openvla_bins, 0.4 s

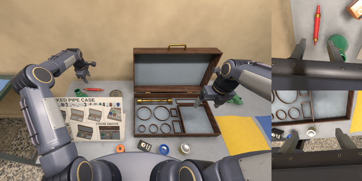R 333 70 578, 0 62 79, 100 0 0, 87. L -342 -86 871, 0 50 86, -4 86 -50, 50. Base. Head 0 52. Camera 800, 0 -62 -79

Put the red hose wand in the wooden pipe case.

128 128 128 128 128 128 202 126 143 157 125 129 129 107 128 128 128 128 128
